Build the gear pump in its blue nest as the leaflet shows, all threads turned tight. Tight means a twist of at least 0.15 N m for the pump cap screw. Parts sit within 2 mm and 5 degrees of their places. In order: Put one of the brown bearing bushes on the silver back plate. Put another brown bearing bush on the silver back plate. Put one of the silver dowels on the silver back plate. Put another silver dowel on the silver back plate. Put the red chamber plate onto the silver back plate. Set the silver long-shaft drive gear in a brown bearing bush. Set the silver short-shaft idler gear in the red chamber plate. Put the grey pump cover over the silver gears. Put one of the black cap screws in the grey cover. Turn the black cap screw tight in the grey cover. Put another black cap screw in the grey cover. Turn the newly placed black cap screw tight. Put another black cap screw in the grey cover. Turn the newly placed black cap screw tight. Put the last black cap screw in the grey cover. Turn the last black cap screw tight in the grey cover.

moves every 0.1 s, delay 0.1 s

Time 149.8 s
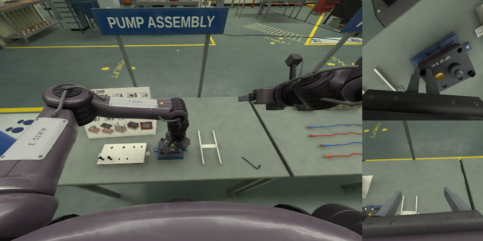C552 R570579343493571570599500510092e629547248 L495650322500600500433500575012e429553309

L500500499500555500500
L500499499500555500500e507485501
L500499499500555500500
L500499499500555500500
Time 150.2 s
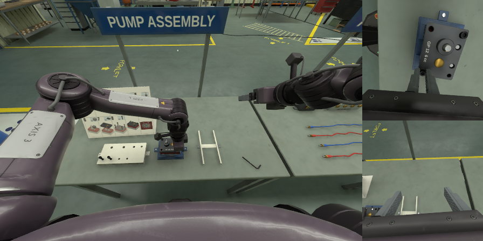C552 R570579343493571570599500510092e629547248 L496650322499600500511500599012e432546310

L500499499500555499500e509482499
L500499498500555499500
L500499498500554500500
L500499498500554500500
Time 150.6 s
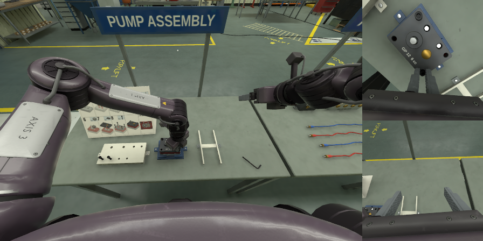C552 R570578343493571570599500510092e629547248 L496649322500600500575500566012e435539309

L500499498500555500500e512483498
L500499498500555500500
L499499498500555500500
L499499498499555500500e506494499
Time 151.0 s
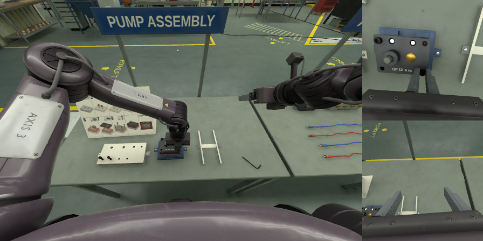C552 R570578343493571570599500510092e629547248 L496650322499600500598501480012e441531308

L499499498499555500500e502499500
L499499498500555499500e501500500
L499499498500555499500e501500500
L499499498500555500500e501500500
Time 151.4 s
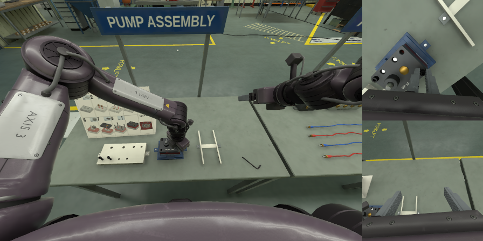C552 R569579342493571570599500510092e629547248 L495650322500600500550500413012e441530307

L499499499499555500500e502500500
L499499499499555500500e500503501
L499499499500555500500e499504501
L499499499500554500500e501500500
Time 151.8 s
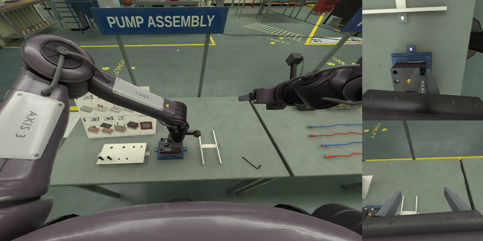C552 R569578343493571570599500510092e629547248 L495650322500600500469500405012e441531308

L499499499500554500500e503499500
L499499499500551500510
L499499499500532500506
L499499499500511500500
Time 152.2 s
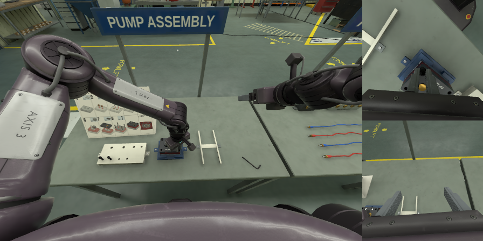C552 R570579343493571570599500510092e629547248 L496650322500600500412500453012e443529307

hold
L499499499500496500500
L499499499500477500500
L499499499500456500500
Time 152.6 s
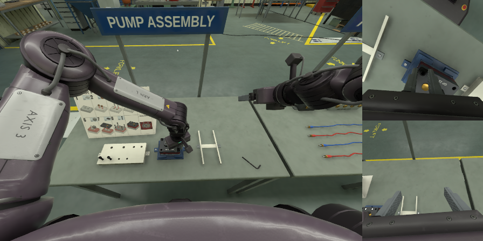C552 R569579343493571570599500510092e629547248 L496650322499600500413499450018e442530307

L498500499500446500500
L498500499501445500500
L499499499501446500500
L499499499500446500500
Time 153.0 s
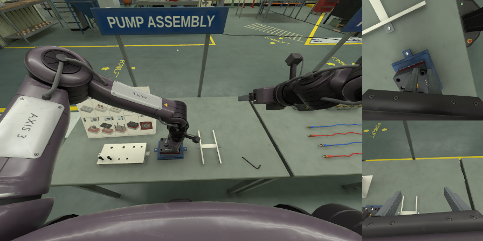C552 R569579343493571570599500510092e629547248 L495650322500600500466500406018e437536309

L499500498500445500500
L499500499500445500500
L499500499500445500500
L499499499500445500500e496515500
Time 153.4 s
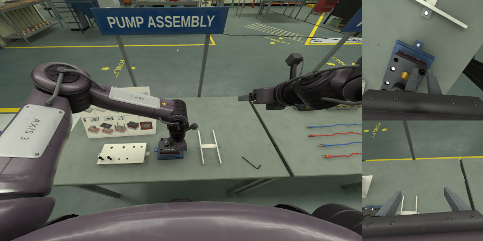C552 R570579343493571570599500510092e629547248 L495650322500600499555500417018e431546309

L499499499501445500500
L499499499501445501500
L499500498500446500500
L499500499500445500500e496514499
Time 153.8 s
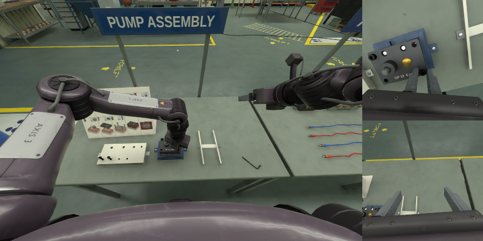C552 R570579343493571570599500510092e629547248 L496650322499600500599501485018e429552309

L499500499500445500500e501501500
L499499499500445500500
L500499499500445500500e503501501
L499501498500445500500e503501501
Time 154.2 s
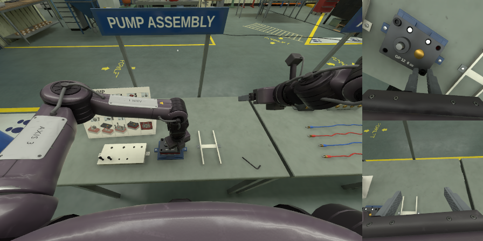C552 R570579343493571570599500510092e629547248 L496651322500600500583500555018e428554309

L499498499501446500500e503499501
L499499499500445500500e501500500
L499500498500445500500e501500500
L499500499500445500500e503501501
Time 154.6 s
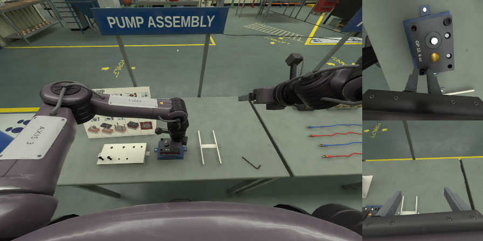C552 R570579343493571570599500510092e629547248 L496651322500600500504500600018e429554309

L499499499500445500500e503500501
L499499499500445500500e501500500
L499499499500446500500
L498500498500449500500
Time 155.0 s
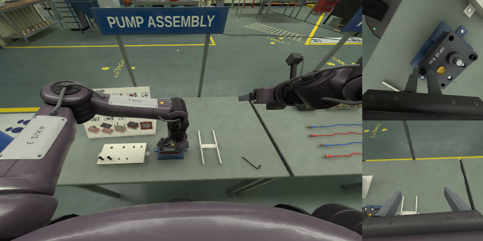C552 R570579343493571570599500510092e629547248 L496650322500600500436500577018e429554309

L498500498500468500500
L499499499
hold
L500499499500500500500
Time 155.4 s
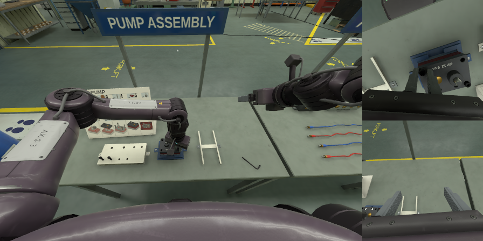C552 R570579343493571570599500510092e629547248 L495651322500600500408500538018e428558309

hold
L499500499500500500482
hold
hold
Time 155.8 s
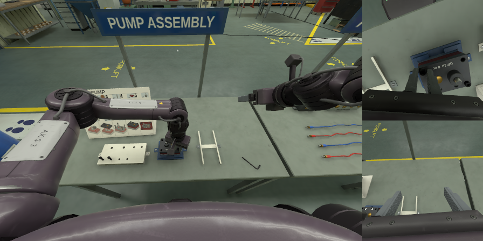C552 R570579343493571570599500510092e629547248 L495651322499600499407500538018e428558309

hold
L499499499500504500500
L499499499500523500500e504491502
L499499499500543500500
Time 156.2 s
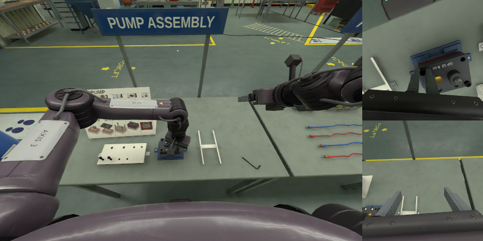C552 R570579343493571570599500510092e629548248 L496651322499600499410500544012e428556309

L499499499500552500500
L499499499500553499500e505485501
L499499499500553499500
L499499499500554500500
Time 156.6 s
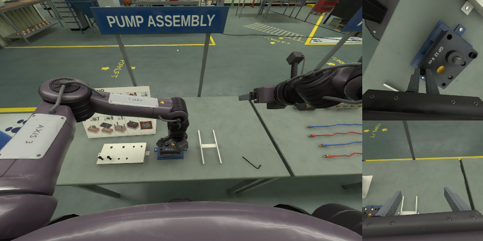C552 R570578343493571570599500510092e629547248 L496650322500600499467500595012e430549309

L499499499500554500500
L499499499500553500500e509484500
L499499499500553500500
L499499499500553500500
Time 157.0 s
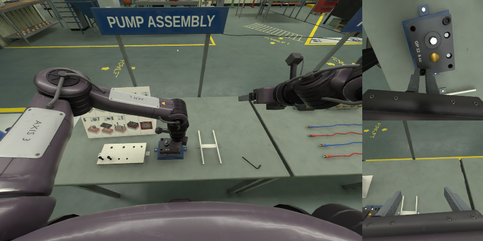C552 R570578343493571570599500510092e629547248 L496650322500600499547501588012e433542309

L499499499500553500500e510482499
L499499499500554500500
L499499499500554500500
L499498499500553499500
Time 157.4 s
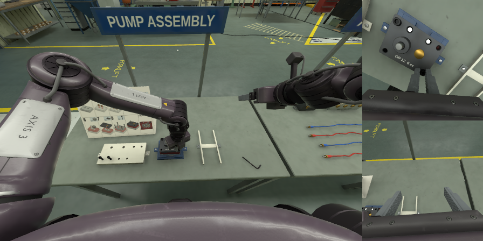C552 R570578343493571570599500510092e629547248 L495650322499600499596501526012e438536309

L499498499500553499500e513483497
L499498499500554500500e511488498
L499498499500554500500e505496499
L499498499500553500500e501500500
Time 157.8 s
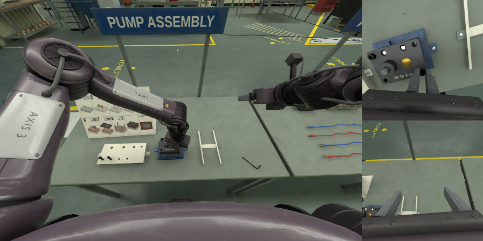C552 R569579343493571570599500510092e629547248 L495650322499600499585500448012e441531308

L499498499500554499500e501500500
L499499499500554499500e501500500
L499499499500554500500e502500500
L499499499500554500500e501503501
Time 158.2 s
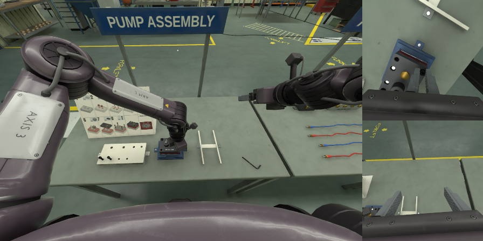C552 R569578343493571570599500510092e629547248 L495650322500600500521500402011e441531308

L500499499500554499500e500500500
L499499499500551499500e500501500
L499499499500532500500
hold
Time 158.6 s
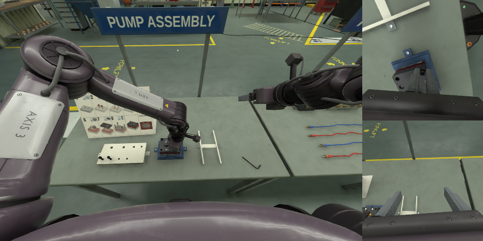C552 R570578343493571570599500510092e629547248 L495650322500600500449500414012e441531308

hold
hold
L499499499500523500500e501503501
L499499499500543500500e502500500
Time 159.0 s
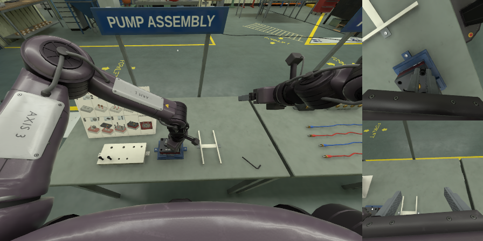C552 R570578343493571570599500510092e629547248 L496650322500600500445500416012e441531308

L499499499500531500500
hold
L499499499500502500500
hold
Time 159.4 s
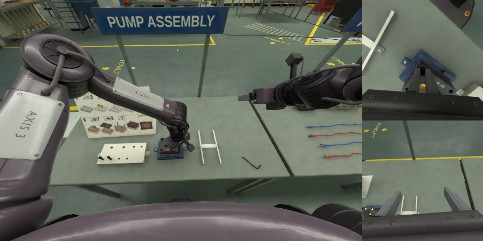C552 R570578343493571570599500510092e629547248 L495650322500600500416500445010e442530307

hold
L499499499500500500510
L499499499500500500509
hold
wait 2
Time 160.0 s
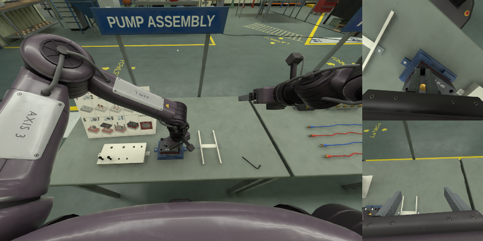C552 R570578343493571570599500510092e629547248 L496650322500600500416500446020e442530307

hold
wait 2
L499492499
L497483499500499500512
L489478498500493500500
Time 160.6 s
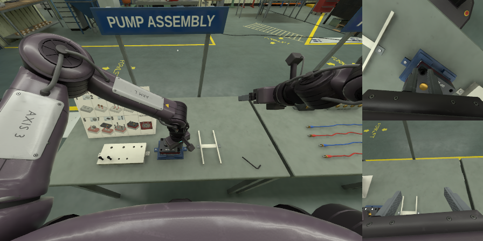C552 R569578343493571570599500510092e629547248 L495648322499600500416499445019e440528307

L481479496500484500500
L475485496500469500500
L474493497500455500500
L470498497500448500500
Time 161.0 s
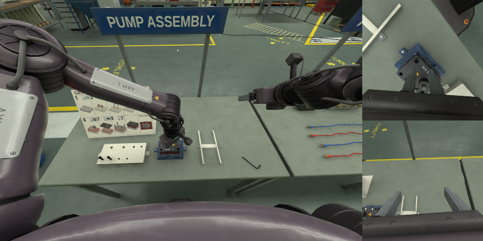C552 R569578343492571570599500510092e629547248 L487640322500600500441499420031e428526305

L468500496500447500500
L466501495500448500500
L465501495500448500500e466508489
L464501496501448500500
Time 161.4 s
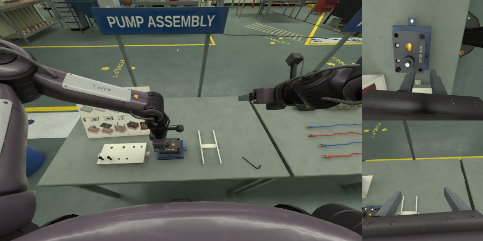C552 R570578343493571570599500510092e629547248 L473640320500600499517499401031e412530301

L464501496501447501500
L465502495500447500500
L465502496500448500500
L464501496500448500500e473507480
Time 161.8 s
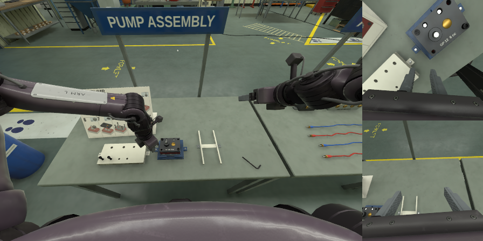C552 R570578343492571570599500510092e629547248 L458641319500600500583500444031e397536293

L464501496500447500500
L465501495500448500500
L465501495500448500500
L465501496500448500500e481508477
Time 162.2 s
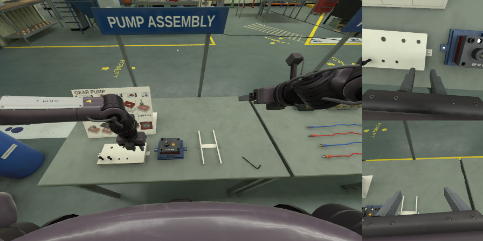C552 R570579343493571570599500510092e629547248 L444642318500600500599500510031e387538285

L464502496500447501500e482507477
L465501496500447501500e483508476
L465501496500448500500e484508475
L465501496500448500500e486508475
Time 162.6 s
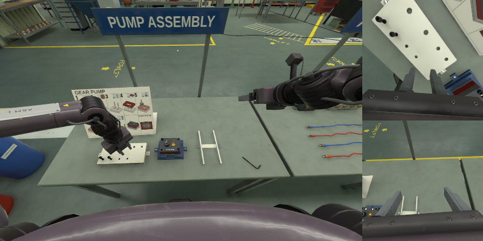C552 R570579343493571570599500510092e629547248 L427643317500600500553500585031e376543270

L465501495500448500500e490507478
L467502496500448500500
L469503497500449500500
L472506496500456501500
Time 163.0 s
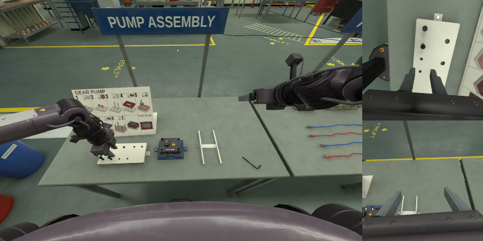C552 R570579343493571570599500510092e629547248 L412644316500600500476500597031e371547260

L478509497500465501500
L486513498500480500500
L494515498
L498510499
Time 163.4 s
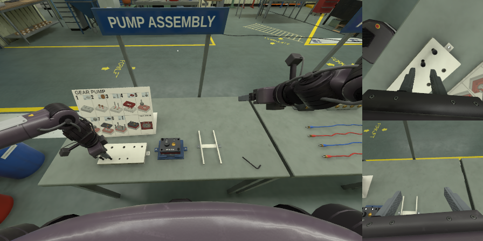C552 R570579343493571570599500510092e629547248 L404649315500600500438500578031e371549257

hold
hold
hold
hold
hold
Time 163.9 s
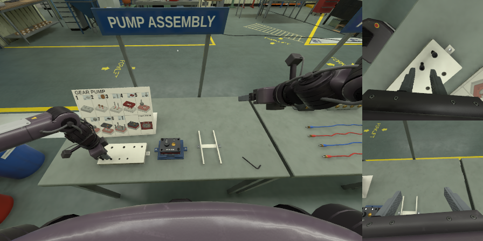C552 R570579343493571570599500510092e629547248 L404651315500600500438500579031e371549257

L502499499
hold
hold
hold
